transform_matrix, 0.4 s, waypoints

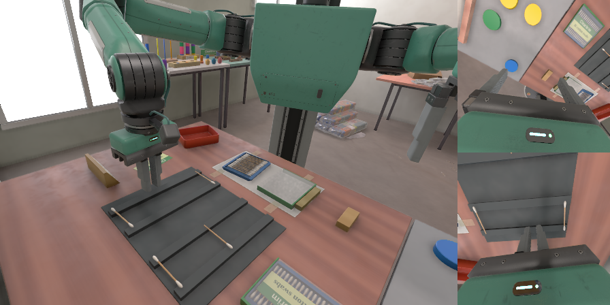R 620 -213 50, 0 0 -100, 95 -31 0, 13. L 598 258 212, 0 0 -100, 0 -100 0, 110. Camera 946 56 351, -83 -28 -49, -35 94 6
right matrix: 0.306 0.952 -0.005 0.620 0.952 -0.306 -0.004 -0.213 -0.006 -0.003 -1.000 0.050; gripper: 0.013
left matrix: 1.000 0.001 -0.001 0.598 0.001 -1.000 0.000 0.258 -0.001 0.000 -1.000 0.212; gripper: 0.110

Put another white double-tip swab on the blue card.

right matrix: 0.315 0.949 0.006 0.681 0.949 -0.315 -0.003 -0.249 -0.001 0.007 -1.000 0.034
left matrix: 1.000 0.000 -0.001 0.598 0.000 -1.000 0.000 0.258 -0.001 0.000 -1.000 0.212
